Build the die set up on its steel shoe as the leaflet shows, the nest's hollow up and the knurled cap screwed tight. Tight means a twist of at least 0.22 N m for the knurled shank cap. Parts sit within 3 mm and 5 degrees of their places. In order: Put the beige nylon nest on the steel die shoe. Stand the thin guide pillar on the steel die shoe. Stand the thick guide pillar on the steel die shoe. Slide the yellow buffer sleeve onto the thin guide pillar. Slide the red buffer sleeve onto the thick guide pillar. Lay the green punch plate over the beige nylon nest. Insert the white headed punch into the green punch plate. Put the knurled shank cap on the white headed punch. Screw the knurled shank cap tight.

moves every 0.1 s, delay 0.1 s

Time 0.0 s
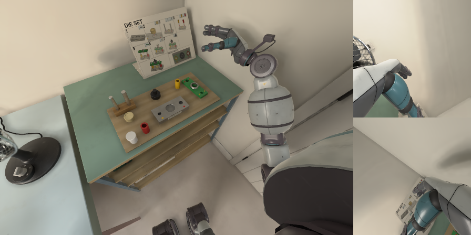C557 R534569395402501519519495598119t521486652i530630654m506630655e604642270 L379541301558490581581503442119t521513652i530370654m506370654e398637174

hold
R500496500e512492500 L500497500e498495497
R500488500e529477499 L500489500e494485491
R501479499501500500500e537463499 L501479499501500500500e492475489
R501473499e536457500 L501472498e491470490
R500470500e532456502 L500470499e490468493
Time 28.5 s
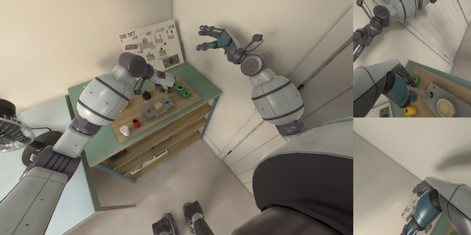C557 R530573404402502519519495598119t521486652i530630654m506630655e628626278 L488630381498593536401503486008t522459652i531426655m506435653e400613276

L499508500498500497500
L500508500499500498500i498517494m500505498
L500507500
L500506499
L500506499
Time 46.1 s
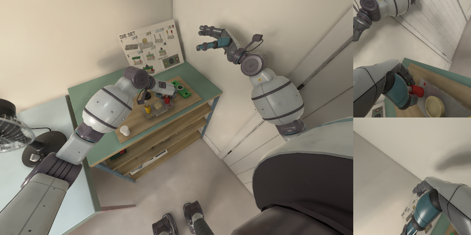C557 R530573404402502519519495598119t521486652i530630654m506630655e628626278 L488644381497593538401502487026t521465653i530417655m506420654e400618271

hold
Lt501490498i500507498m500503499
L500500500t501497500i500502500m500501500
Lt500501500i500499500m500499500
hold
Li500499500m500499500
Lt500501500i500499500m500499500
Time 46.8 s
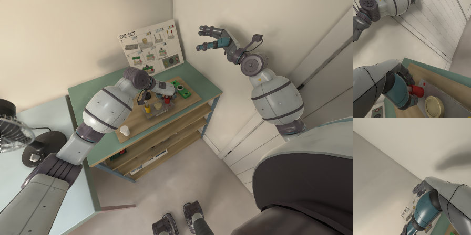C557 R530573404402502519519495598119t521486652i530630654m506630655e628626278 L488644381497593538401502487031t521467653i530414655m506418654e400618271

Lt500503500i500497500m500497500
Lt500508500i500493500m500492500
Lt500508500i500493500m500491500
Li500496500
Lt501502500i500500499
Lt501500500i500502500m500501500
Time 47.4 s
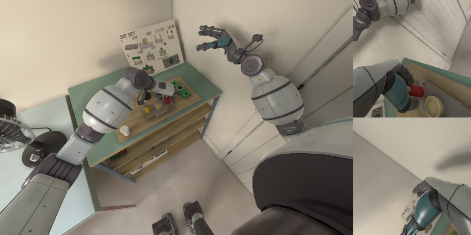C557 R530573404402502519519495598119t521486652i530630654m506630655e628626278 L488644381497593538401502487046t521475653i530408654m506409654e400618271

L500494500t500503500i500498500m500497500
L500487500t500507500i500494500m500494500
L500478501498498500500t500510500i500491500m500490500
L501471503496494500500t500511500i500490500m500489500
L505464509494491499500t500509500i500491500m500491500
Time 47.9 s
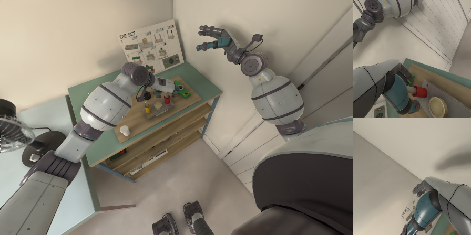C557 R530573404402502519519495598119t521486652i530630654m506630655e628626278 L488634382495594534402502481068t521486653i530398655m506397654e400614275

L511462516492489498500
L517473526491488498500
L522491536491488498500
L524510539491488498500
L524521538492488497500
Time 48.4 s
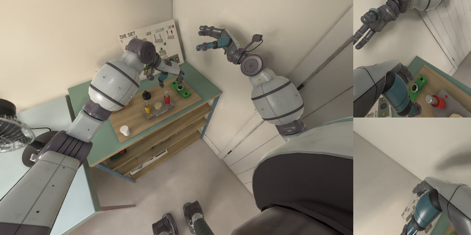C557 R530573404402502519519495598119t521486652i530630654m506630655e628626278 L498628397493599516408500460076t521490653i530394654m506394654e413606291

L521529535493488496500
L519533532494488496500
L517534528494488497500e526493514
L515534525495489497500e516485515
L510528519497492497500e507484512
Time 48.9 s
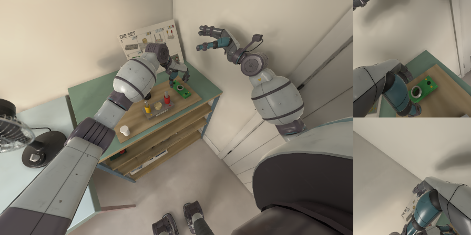C557 R530573404402502519519495598119t521486652i530630654m506630655e628626278 L508645412498600501419499442076t521490653i530394654m506394654e430602300

L505521511498494497500e501488507
L502513505e498494503
hold
hold
hold
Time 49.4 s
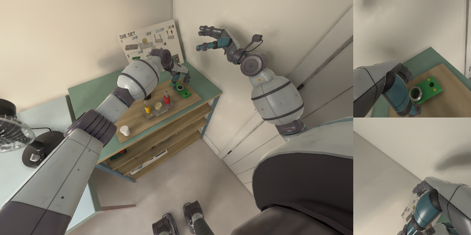C557 R530573404402502519519495598119t521486652i530630654m506630655e628626278 L509649414500600500421500439076t521490653i530394654m506394654e430598302

L500505500t500497500i500501500m500501500e499500500
L500511500t500493500i500505500m500504500e497498501
L500515500m500505500e496496502
L500516500t500495500i500505500m500505500e496494502
L500513500t500496500i500505500m500505500e496494502
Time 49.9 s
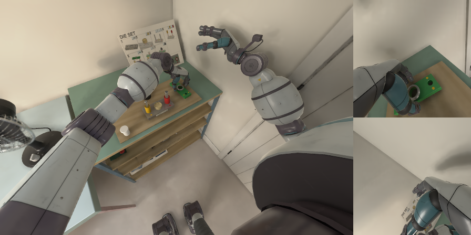C557 R530573404402502519519495598119t521486652i530630654m506630655e628626278 L509655414500600500421500439064t521483653i530399654m506399654e429597303

L499509500i500505500m500505500e497496502
L499506500t500497500i500505500m500505500e498498501
Lt500497500i500505500m500505500
L500501500t500496500i500505500m500505500
Lt500496500i500499500m500499500
Lt500495500i500499500m500499500
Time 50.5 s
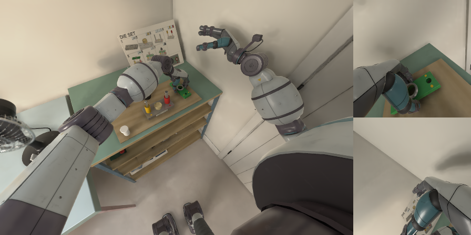C557 R530573404402502519519495598119t521486652i530630654m506630655e628626278 L509657414500600500421500439055t521480653i530405655m506405655e428595304

Lt500495499i500503499m500503499
Lt501487498i500510499m500507499
Lt502479496i500516498m500510498
Lt502477496i500516498
Lt502476495i500516497m500509498
L500500500
L500496500
L500490500m501509498e494490504
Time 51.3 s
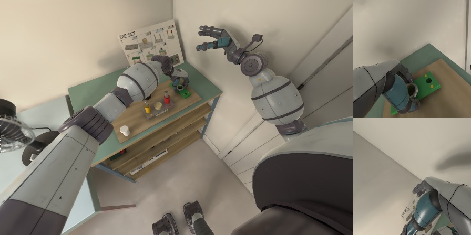C557 R530573404402502519519495598119t521486652i530630654m506630655e628626278 L509657413500600500421500439051t522478653i530407655m506407654e428595303

L500482500500505500500e492481508
L500477499500511500500e494475511
L500474498500514499500e496474511
L498470498500516499500e496471511
L496468496499518500500e496468512
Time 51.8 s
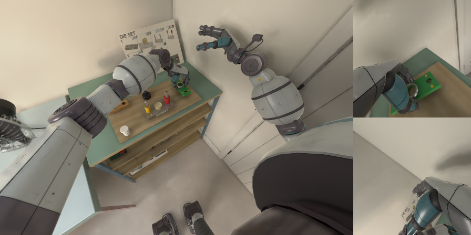C557 R530573404402502519519495598119t521486652i530630654m506630655e628626278 L509648413500600501412500452051t522478653i530407655m506407655e424583308

L496469494499519500500e497468512
L494470492499519500500e498475508
L492469490499519500500e499482505
L490471487499519500500e498487503
L489474485499519500500e496488502
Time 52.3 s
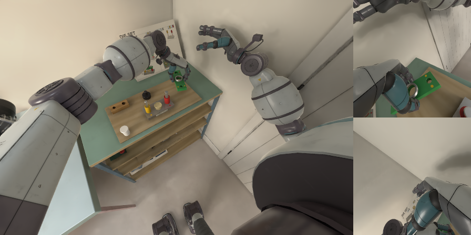C557 R530573404402502519519495598119t521486652i530630654m506630655e628626278 L505631408500600501401500488051t522478653i530407655m506407655e422571312

L487476483499519500500e494489501
L485479481499519500500e493491500
L483482480499519500500e491492499
L482485479499519500500e491493498
L482488477499519500500e490495497
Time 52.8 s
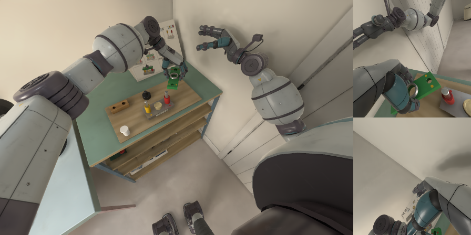C557 R530573404402502519519495598119t521486652i530630654m506630655e628626278 L497621398500600501403500523051t522478653i530407655m506407655e417567311

L481490477499519500500e490496497
L481494476499519501500e490498496
L481497476499519501500e489499496
L480498476499519500500e489499495
L480501475498519500500e489501495
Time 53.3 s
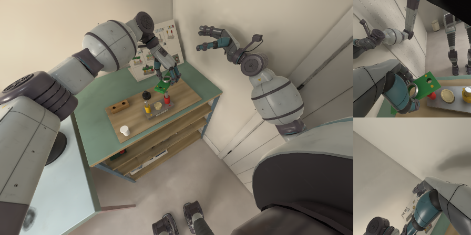C557 R530573404402502519519495598119t521486652i530630654m506630655e628626278 L487619387500600501414499552051t522478653i530407655m506407655e410567309

L480503476499519501500e490501495
L481507476499519501500e490503495
L483508478499518500500e491502495
L485510481499516500500
L490510487499513501500
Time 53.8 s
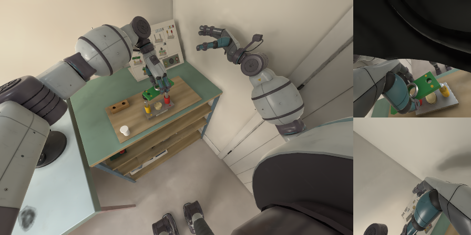C557 R530573404402502519519495598119t521486652i530630654m506630655e628626278 L477623374501600501438500579051t522478653i530407655m506407655e404568305

L494509493499509501500
L498505497
hold
hold
hold
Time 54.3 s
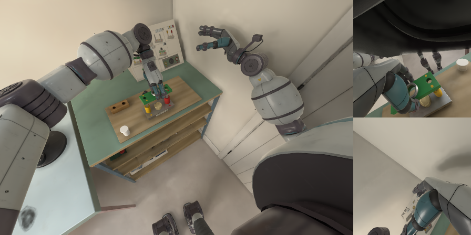C557 R530573404402502519519495598119t521486652i530630654m506630655e628626278 L475625372500600500445500583051t522478653i530407655m506407655e404569305

L499503500499501500500
L499507501
L500508500499500499500
L500507500
L500506500500500500500
L500506500
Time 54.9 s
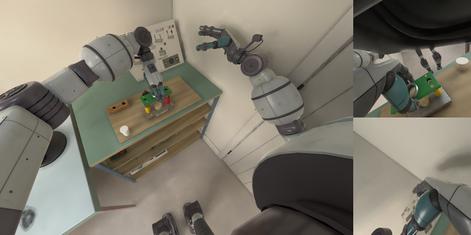C557 R530573404402502519519495598119t521486652i530630654m506630655e628626278 L474629373501600498445502584051t522478653i530407655m506407655e405572305

L500509499
L500514499
L500515500e502504500
L500513500
L500510500
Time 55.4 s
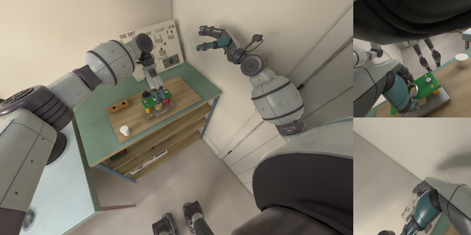C557 R530573404402502519519495598119t521486652i530630654m506630655e628626278 L475636373501600499445502584051t522478653i530407655m506407655e407574305

L500507499
L500503499
hold
hold
hold
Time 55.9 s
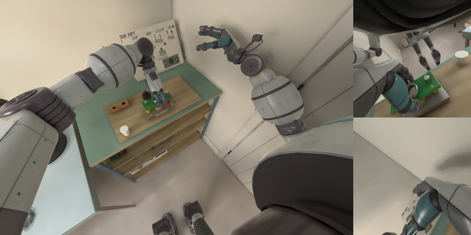C557 R530573404402502519519495598119t521486652i530630654m506630655e628626278 L474639372501600499445501584051t521478653i530407655m506407655e407575305

Lt501488499i499508499m500505499
L500500500t500501500i500501500m500501500
Li500499500m500499500
hold
L500500501t500499500i500499500m500499500
Lt500501500i500499500m500499500
Lt500504500i500495500m500495500
Lt500509500i500491500m500491500
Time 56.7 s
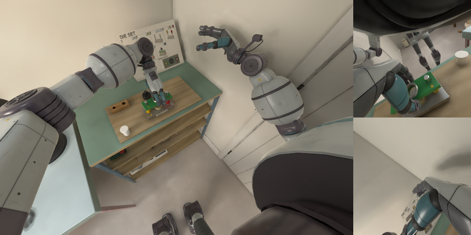C557 R530573404402502519519495598119t521486652i530630654m506630655e628626278 L475639373501600499445501584057t521481653i530404655m506403655e407575305

Lt500506500m500493500
Li500497500
Lt500497500i499501500m500501500
L500495500t500497500i499500500m500501500
L500487500t500491500i500504500m500503500
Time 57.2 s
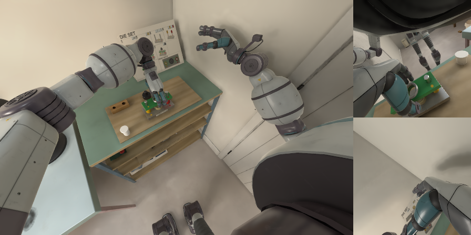C557 R530573404402502519519495598119t521486652i530630654m506630655e628626278 L475638373501600499445501584067t521485653i530397655m506397655e407575305

L499482498500497500500t500499500i500502500
L497482496500491500500t500496500i500503500
L492484492500486500500t500503500i500501500e475497488
L486485487500483500500e466498481
L482489483500482499500e462502475
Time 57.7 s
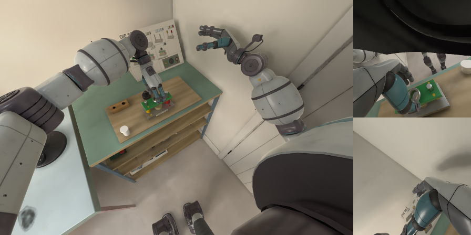C557 R530573404402502519519495598119t521486652i530630654m506630655e628626278 L471629369500600499431500573062t521483653i530400655m506400655e396573300

L481492480500482499500
L480496479500482499500
L480499479500481499500
L480501480499481499500
L480503480499482499500e468503466
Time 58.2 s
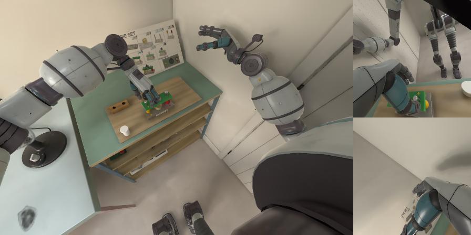C557 R530573404402502519519495598119t521486652i530630654m506630655e628626278 L461627359500600500411501545063t521484653i530400655m506400655e377576283

L480504480500482500500
L480504480500481500500
L481505479500481499500
L481507480500482499500
L481507480500482500500
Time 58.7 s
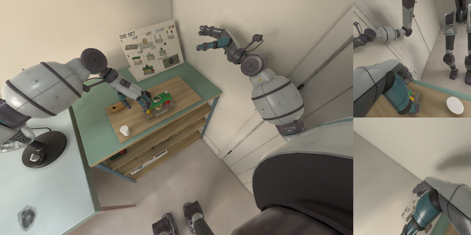C557 R530573404402502519519495598119t521486652i530630654m506630655e628626278 L450630347500600500400500509063t521484653i530400655m506400655e362577264

L481508481500482500500
L481508481500482500500e479498461
L482510480500482500500e481497461
L482511481500482500500e483497461
L482513482500482500500e485499462
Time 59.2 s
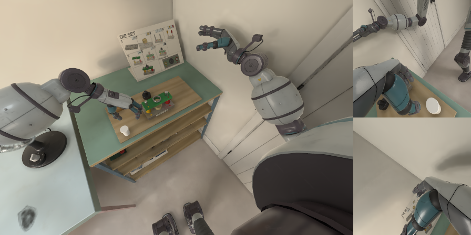C557 R530573404402502519519495598119t521486652i530630654m506630655e628626278 L440635337500600500403500474063t521484653i530400655m506400655e351577243

L484514483500483500500e487500464
L486515485501484499500e490500468
L490513490501487500500
L494512494500490500500
L498507498500495500500
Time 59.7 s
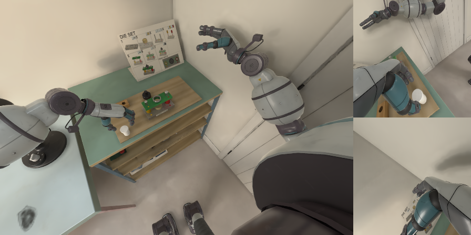C557 R530573404402502519519494598119t521486652i530630654m506630655e628626278 L435641332500600500412500453063t521484653i530400655m506400655e347576229

L499503499500498500500
L500500500
hold
Lt500499500i500501500m500501500
L500503500t500496500i500504500m500505500
L499507500t500495500i500505500m500505500
L499511499t500495500i500505500m500506500
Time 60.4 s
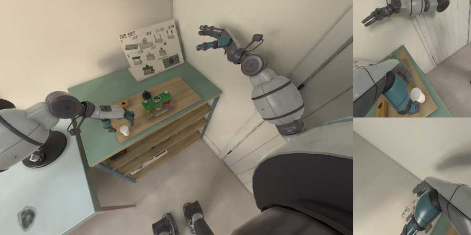C557 R530573404402502519519495598119t521486652i530630654m506630655e628626278 L434643331500600500413500451057t521481653i530404655m506404655e347577228

L499513499t500496500i500505500m500506500
L499512500t500496500i500505500m500505500
L500509500t500496500i500506500m500506500
L501505500t500496500i500506500m500506500
Lt500496500i500506500m500506500
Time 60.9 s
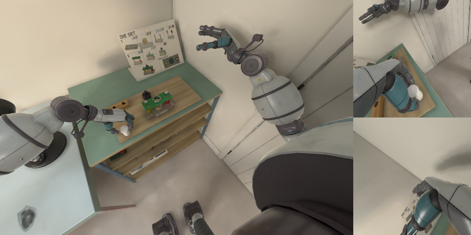C557 R530573404402502519519495598119t521486652i530630654m506630655e628626278 L434649331500600500413500451042t522475653i530412655m506413655e347580228

Lt500496500i500506500m499506500
Lt500496500i500506500m499506500
Lt500498500i500502500m500501500
L499500500t500493499i500504499m500501499
Lt501487497i500507498m501503498
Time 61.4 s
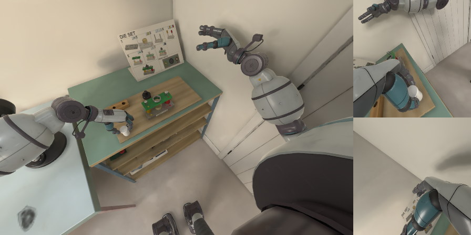C557 R530573404402502519519495598119t521486652i530630654m506630655e628626278 L434649331500600500413500451036t522473654i530416655m506417655e347580228

L500496500t501484497i500509497m500504498
L500491500t501486497
L503483503500497500500t501485497i499511497m500506498
L507476507500493500500
L514469514500489500500
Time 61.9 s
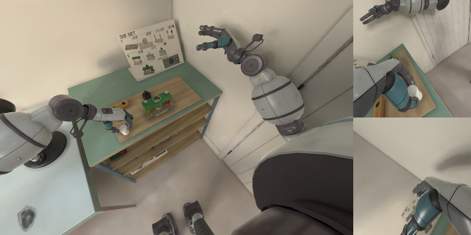C557 R530573404402502519519495598119t521486652i530630654m506630655e628626278 L435644332500600500414500448034t522472653i530417654m505417654e347578229

L520465520500487500500e503491522
L525464526500486500500
L528466529500485500500
L530470530500485500500
L531471531501485500500
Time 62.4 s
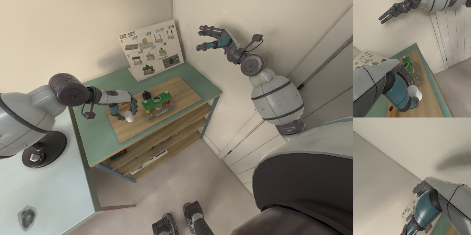C557 R530573404402502519519495598119t521486652i530630654m506630655e628626278 L448624346500600499432499427034t522472653i529417654m505418654e351575245

L532474532501484500500
L533477533501484500500e523499545
L534482535501485500500e527499546
L535487536501485501500e531501546
L533499533500485501500e532507541
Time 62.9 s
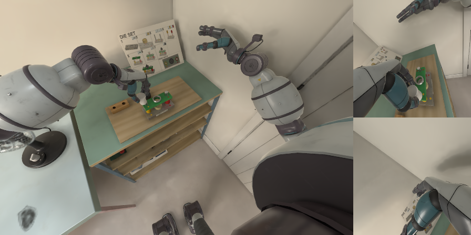C557 R530573404402502519519495598119t521486652i530630654m506630655e628626278 L464614362500600499453500412034t522472653i529417654m505418654e365576269

L528512529501486500500e530512532
L519520519501489500500
L509520509501493501500
L501514502501496501500
Lt500484497i500510498
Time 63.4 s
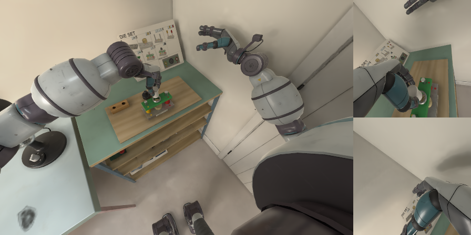C557 R530573404402502519519495598119t521486652i530630654m506630655e628626278 L475620372500600499472499404034t522472653i529417654m505418654e375581278

hold
hold
L502503500
L502506501501500499500
L501508501
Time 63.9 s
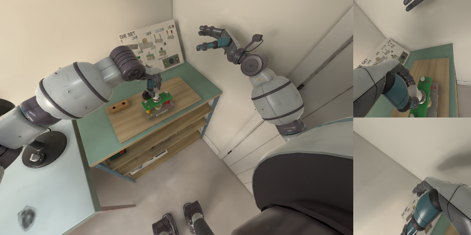C557 R530573404402502519519495598119t521486652i530630654m506630655e628626278 L475622373500600501473501404034t521472653i530417655m505418654e375583278

L500508500
L500507499
L500508499
L500511500
L500514501
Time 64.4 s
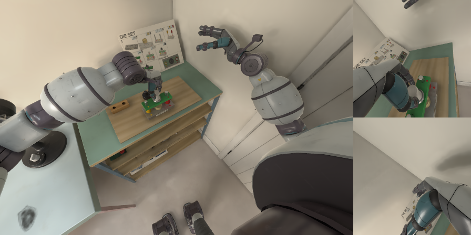C557 R530573404402502519519495598119t521486652i530630654m506630655e628626278 L475627372501600501473501404034t521472653i530417655m505418654e376585277

L500515500
L500515500
L500513500e500503498
L500508500
L500503500
